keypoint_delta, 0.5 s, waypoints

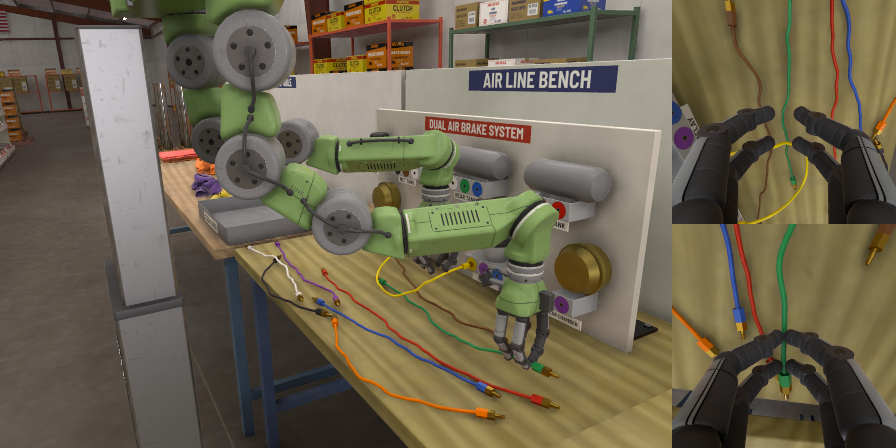R 308 496 809, 0 100 -1, 80 0 60, 0, tips 18 -7 148, 18 8 148, -18 8 148, -18 -9 148. L 203 419 1071, 0 100 0, -96 0 -28, 18, tips 18 17 146, 18 -17 146, -18 -17 146, -18 17 146. Base. Camera 1360, -1 28 96, 100 4 0

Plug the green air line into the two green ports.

R492482470497500502500500498t500520489i500472484m500470483r500530483 L500500500504500501495500499t500500500i500500500m500500500r500500500
